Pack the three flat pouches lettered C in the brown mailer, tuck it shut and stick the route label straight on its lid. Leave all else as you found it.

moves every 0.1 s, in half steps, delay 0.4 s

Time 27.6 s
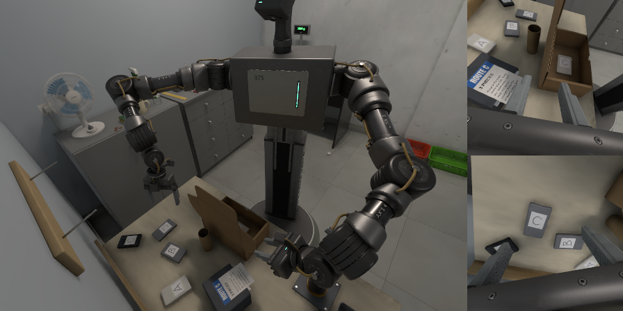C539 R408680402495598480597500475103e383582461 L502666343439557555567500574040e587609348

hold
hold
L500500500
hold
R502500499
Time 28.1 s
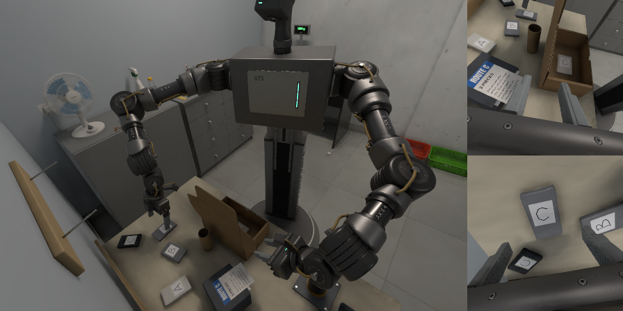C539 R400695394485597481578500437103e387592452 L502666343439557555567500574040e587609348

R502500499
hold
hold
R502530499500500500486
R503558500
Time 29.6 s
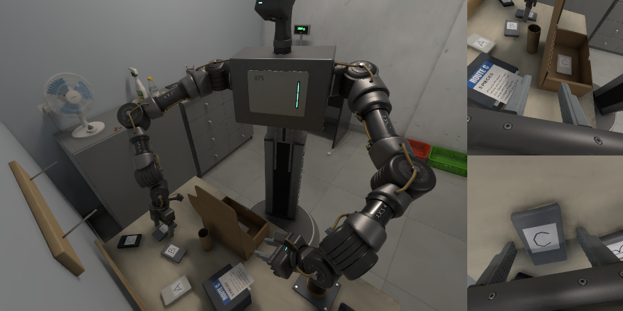C539 R401711394485597481578500438089e390602449 L502666343439557555567500574040e587609348

hold
R500498503
hold
hold
hold
R500500500500500500465
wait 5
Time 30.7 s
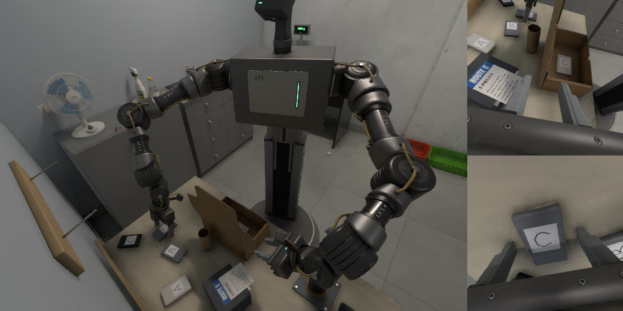C539 R401711394485597481578500438089e390602449 L502666343439557555567500574040e587609348

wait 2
R506464508500504500500e492472503
R512430519500510500500
R525418539500524500500
R539422561500536500500
R546424573502542499500
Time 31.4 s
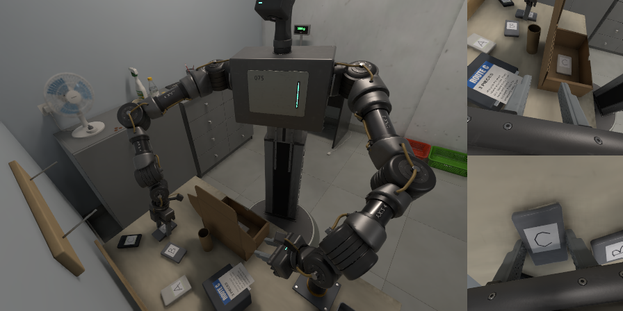C539 R401711394485597481578500438057e390602449 L502666343439557555567500574040e587609348

R550426575503546500500
R559428570503550500500e508458471
R569434563502552499500e522436440
R585444551502554499500e551426395
R596458532503556500500e581434367
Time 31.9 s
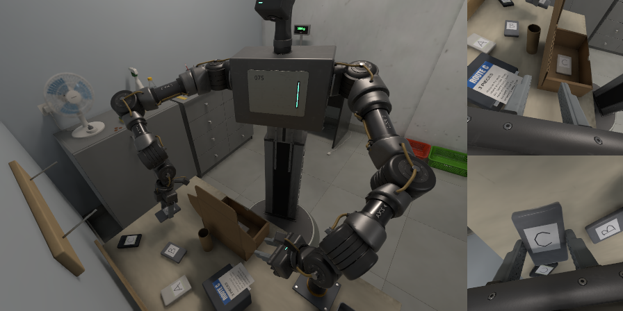C539 R408692406481597485561499421057e386591455 L502666343439557555567500574040e587609348

R605478508504554502500e609454353
R608496483503550500500e614480369
R608510463502548499500e609502393
R602518449500548500500e597516416
R596522441500546500500e590524433
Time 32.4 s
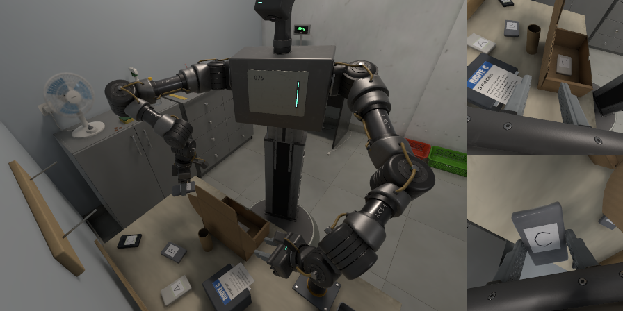C539 R429676421477597495517499401057e396576435 L501666343439557555567500574040e587609348

R590524436499544498500e579524449
R589526432499544498500e577524456
R585524427500544500500
R584526425500544500500e586516461
R577526430499540498500e582512469
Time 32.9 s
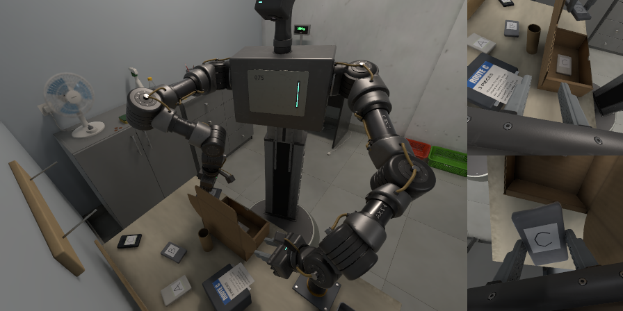C539 R456678411476597507472500404057e424576408 L502666343439557555567500574040e587609348

R547514456497524500500e551506484
R516504485
hold
hold
R497500500500500500500
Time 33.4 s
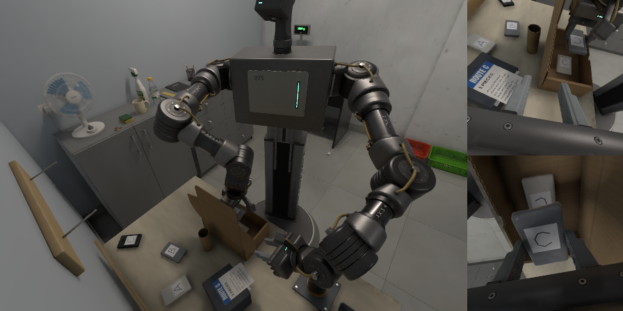C539 R479685391481597516436501423057e446582397 L502666343439557555567500574040e587609348

hold
R500520500
R500554503
R498574501
R500578500
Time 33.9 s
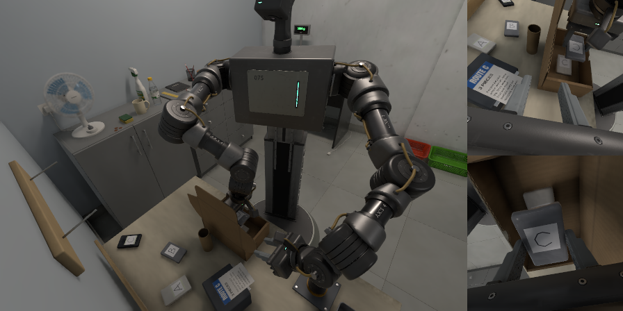C539 R481686389482597516433500425057e449582397 L501666343439557555567500574040e587609348

R502566499
R500548500
R500526500
R501510502
R500502500
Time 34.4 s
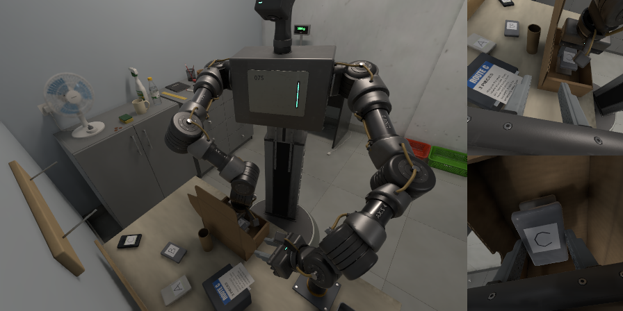C539 R481700389482597517433500425057e451594397 L501666343439557555567500574040e587609348

hold
hold
R500500500500500500516
hold
hold
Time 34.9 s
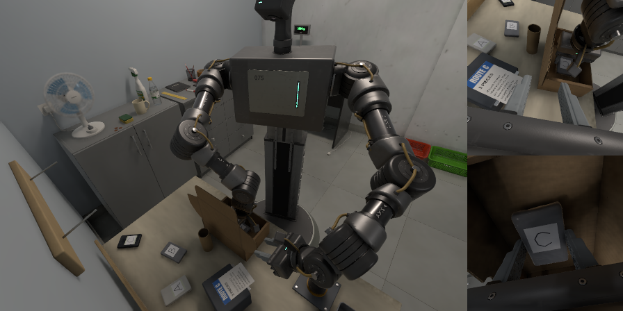C539 R481707389482597516433500425057e453599397 L502666343439557555567500574040e587609348

hold
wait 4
R498476501
R498434501
R488412514500498500500
R466418538500494500500
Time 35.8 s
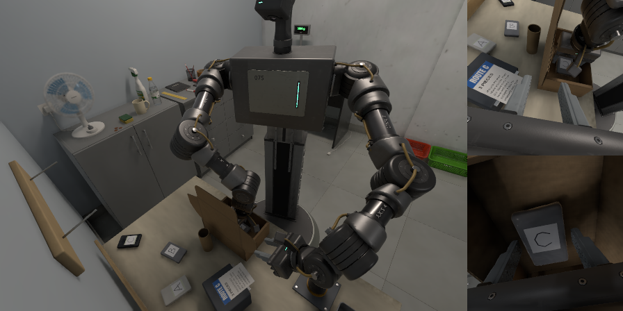C539 R481707389482597516433500425073e453599397 L502666343439557555567500574040e587609348

R445438560500490500500
R429460578502488499500
R422474585502486499500
R422478585501486502500e425476537
R419478582501486502500e427476543
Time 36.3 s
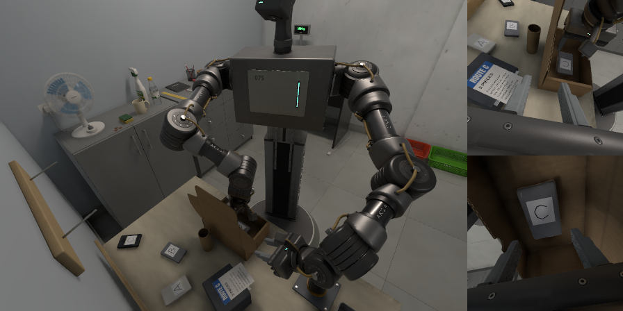C539 R478692393481597515435499424073e445588398 L502666343439557555567500574040e587609348

R414478579501484502500e419474552
R408478564502482499500
R397480547502480499500
R390484521501480502500
R387484494501480502500
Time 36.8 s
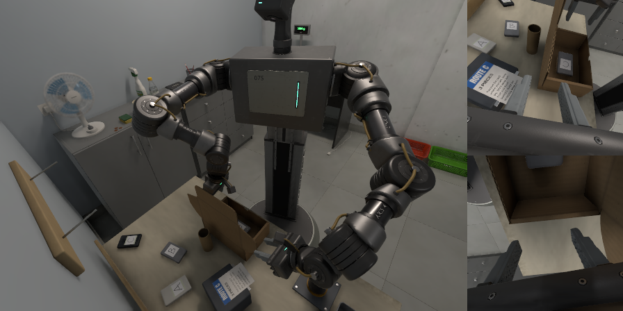C539 R457683415480597513445499416073e423580408 L502666343439557555567500574040e587609348

R392488467500480500500e439474582
R396490447500480500500
R402494434500480503500
R410498426498482501500e480512530
R415500419500482500500e491518512
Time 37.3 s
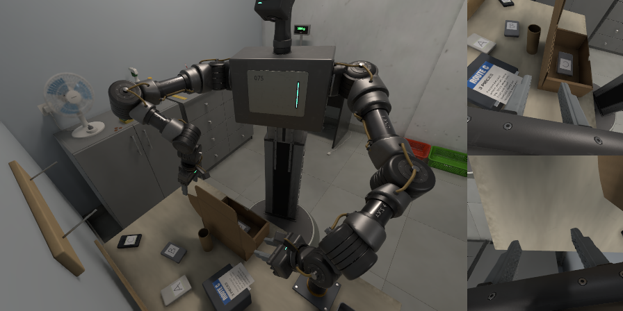C539 R429678424478597510461500408073e399574430 L501666343439557555567500574040e587609348

R415506419500482500500e499522498
R414510417498482501500e504528489
R413518423498482501500e506538485
R411528430498482501500e511544479 Le500498500
R410540438498482501500e518546471
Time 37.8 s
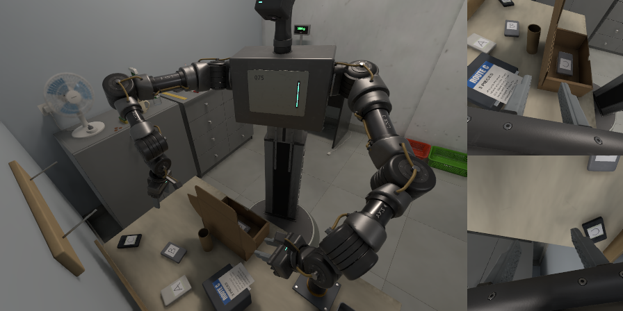C539 R403677406477597506478501403073e392573442 L502666343439557555567500574040e587609348

R413558453498482501500e519562473
R422574471498484501500e522572476
R442568487498488501500
R474534495
hold
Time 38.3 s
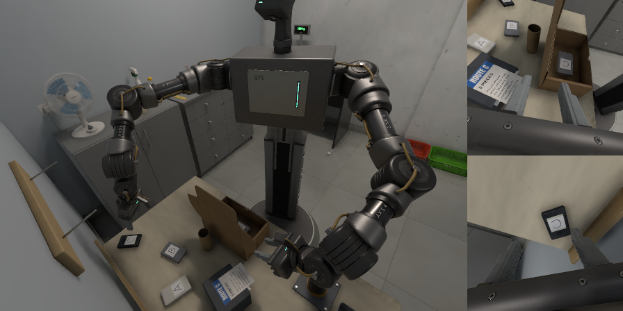C539 R378683387476597502494501400073e394583437 L502666343439557555567500574040e587609348

hold
hold
hold
hold
R502502499
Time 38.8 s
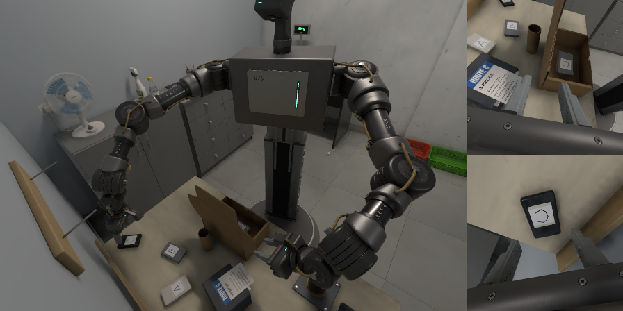C539 R366695384476597500502500400073e398594433 L501666343439557555567500574040e587609348

R503502498
hold
hold
hold
R498530501500500500515
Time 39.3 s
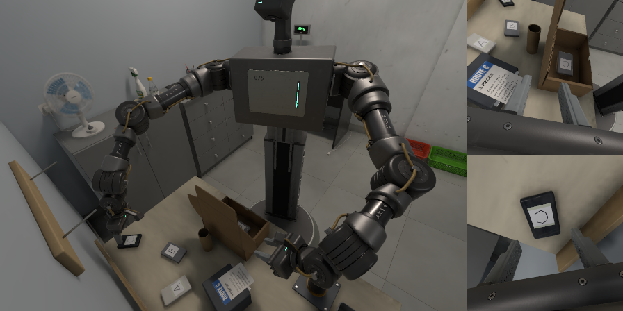C539 R366695383476597499502500400073e398594433 L501666343439557555567500574040e587609348

R498558501
R501564502
R502552499
R501542502
R500530500
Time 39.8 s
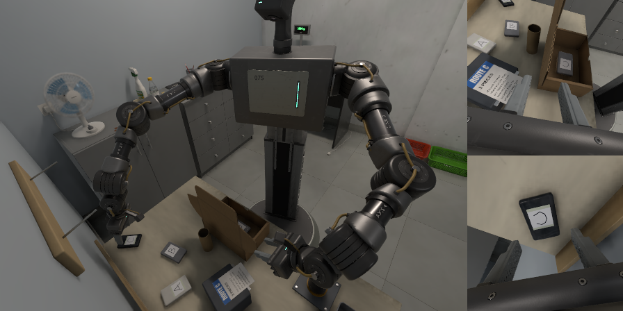C539 R366698383476597499502500400073e399596432 L502666343439557555567500574040e587609348

R500516500
hold
hold
hold
hold
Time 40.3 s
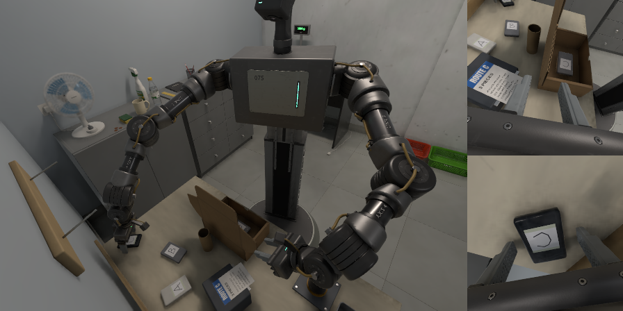C539 R366712383476597500502500400088e405608429 L502666343439557555567500574040e587609348

R498498501
hold
hold
R500498500
hold
hold
R500500500500500500466
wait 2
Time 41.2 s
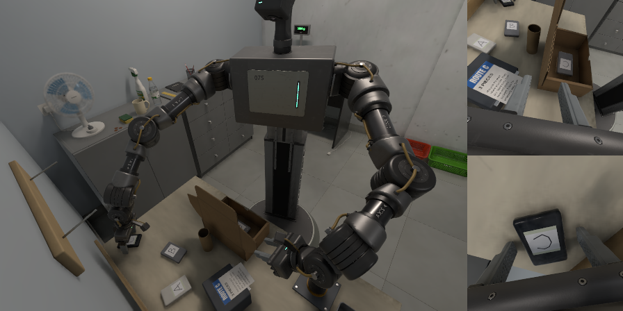C539 R366711383476597499502500400088e405608429 L502666343439557555567500574040e587609348

hold
hold
hold
hold
R501500502500500500496
hold
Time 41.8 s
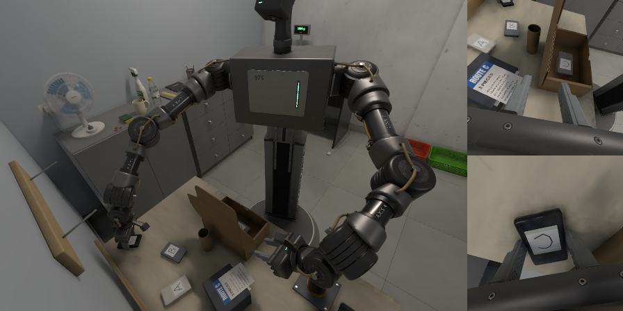C539 R366712383476597499502500400058e405608429 L502666343439557555567500574040e587609348

R500500500
hold
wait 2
R513466507500502500500
R529436518500506500500
R555434538500512500500
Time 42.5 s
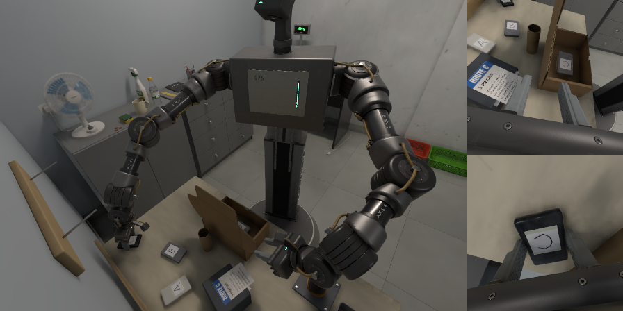C539 R366712383476597499502500400057e405608429 L502666343439557555567500574040e587609348

R581448556502518499500e457448549
R593458562502520499500e468460540
R596462562502520499500
R596462562502522499500
R596460562502522499500
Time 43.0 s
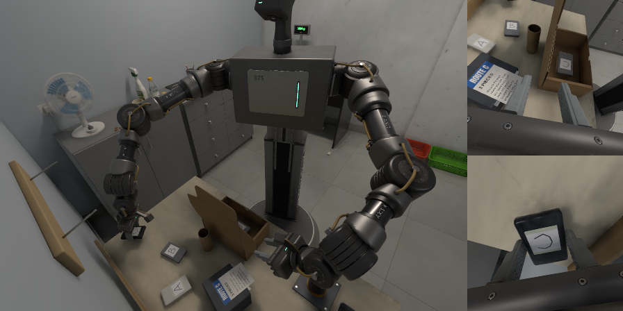C539 R375701389475597501496500400057e397598436 L502666343439557555567500574040e587609348

R596458562502522499500e499466496
R596454562500524500500e510452477
R595452561502526499500e516448468
R594452559503526500500e525446458 Le502500499
R596450555503528500500e532450450
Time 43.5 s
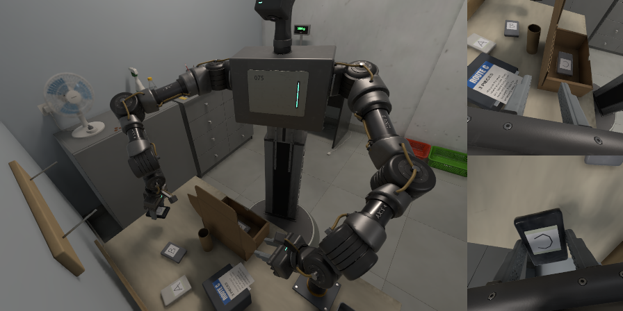C539 R400690405477597505477499403057e390590445 L502666343439557555567500574040e587609348

R598452546502528499500e547446436 Le500500500
R603466522502526499500e565458420
R611480493503524500500e578480407
R614500468504520499500e592506406
R604512448502514499500e592514419
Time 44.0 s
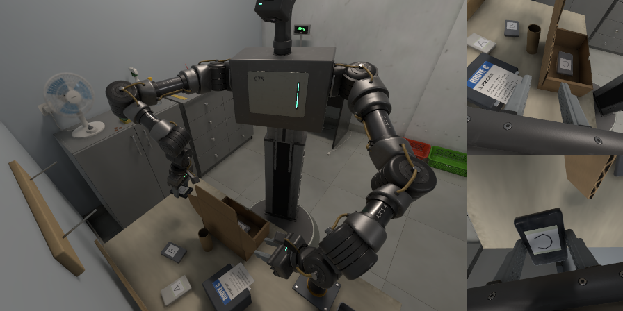C539 R426677421478597510454499411057e395577436 L502666343439557555567500574040e587609348

R597522436499512498500e590520430
R592528429499510498500
R587532426500508500500
R581534422500506500500
R577536420499504498500
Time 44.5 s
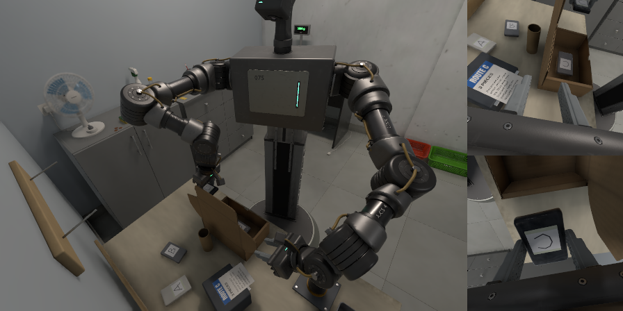C539 R454675414481597515439500421057e416573413 L502666343439557555567500574040e587609348

R573534424497504500500
R545520453
R513506485
hold
hold
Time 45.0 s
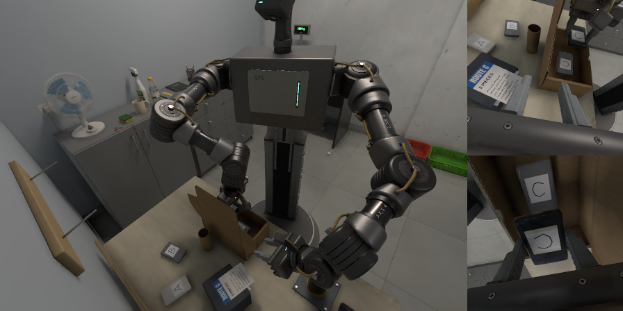C539 R477685393482597517433501425057e440582399 L502666343439557555567500574040e587609348

hold
hold
R502530499e510520497
R500560500e516538498
R500568500
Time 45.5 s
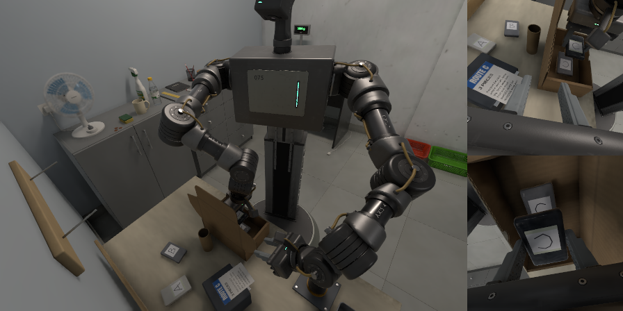C539 R480686389482597516433500426057e447585397 L501666343439557555567500574040e587609348

R499558498
R500546500
R501534502
R501516502
hold
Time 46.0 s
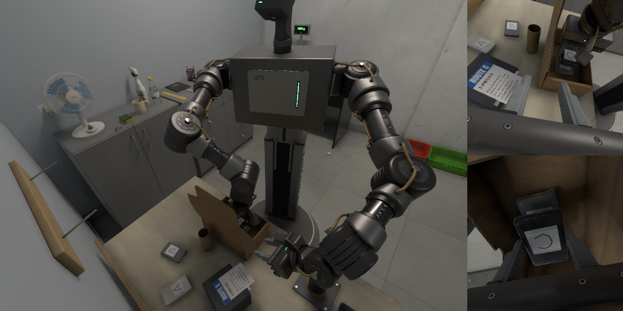C539 R481698389482597516433500426057e450591397 L502666343439557555567500574040e587609348

hold
R500500500500500500516
hold
hold
hold
hold
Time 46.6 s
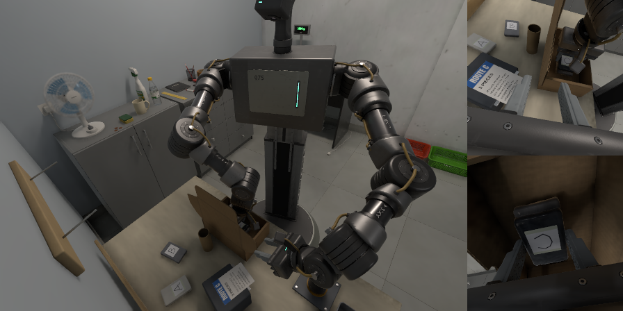C539 R481704389482597516433500426057e451597397 L502666343439557555567500574040e587609348

hold
R498492501
R498454501
R500414503499500498500
R496392508495500494500e455412507
R492388516490500487500
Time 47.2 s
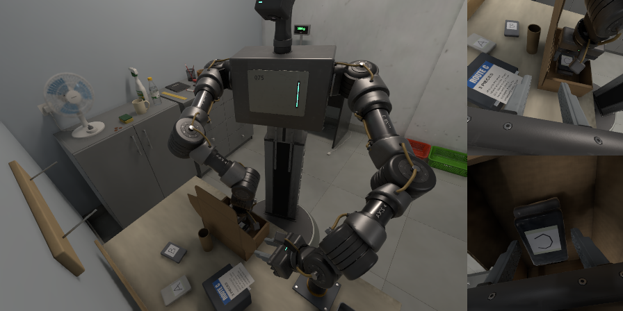C539 R481703389482597516433500426073e451597397 L502666343439557555567500574040e587609348

R490388520488500484500
R490388523487500483500
R487386523485500481500
R486388521484500482500e422416560
R478386517483500481500e419418575
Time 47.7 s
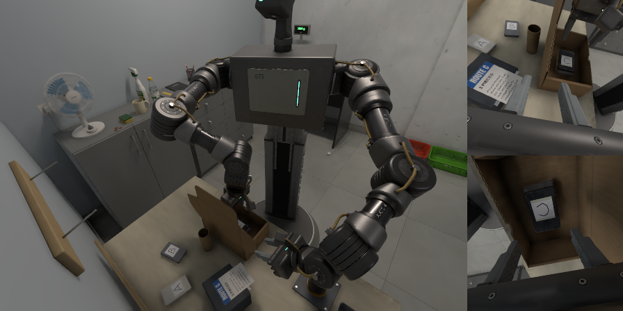C539 R480679392488599510433500426073e441580399 L502666343439557555567500574040e586608348

R467388513483500478500e406430595
R452396504480500475500e392452616
R436408496476500473500e389478634
R417428488474500470500e383514653
R407454484473500468500e392546661
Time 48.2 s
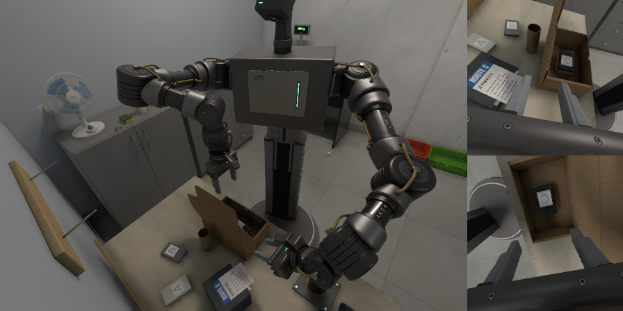C539 R475649397505600494433499426073e420559414 L502666343439557555567500574040e587609348

R407500494472500466500e406580666
R414542506470500465500
R428572518471500469500
R438586525474502472500
R449594529476502476500
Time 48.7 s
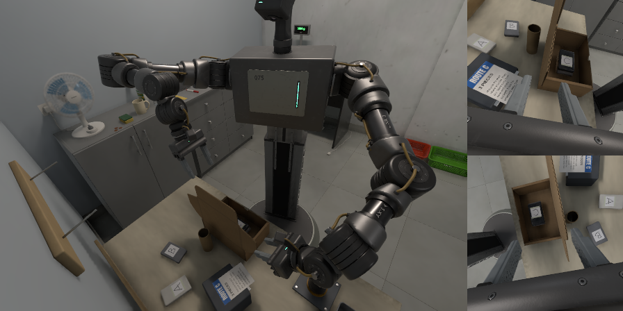C539 R455630394532591472433500425073e391556450 L502666343439557555567500574040e587609348

R456598531477500477500
R462600532480500477500
R466594531481500479500
R479562521487500487500
R493522508
